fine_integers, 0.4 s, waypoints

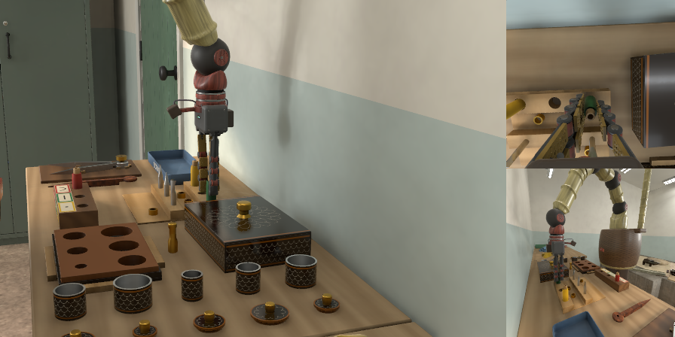R 607 244 63, 0 0 -100, 8 -100 0, 21. Camera 345 -1112 449, 25 94 -25, 97 -25 1
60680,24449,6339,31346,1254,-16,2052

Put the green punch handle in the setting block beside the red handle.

60744,24447,7332,31349,1254,14,133
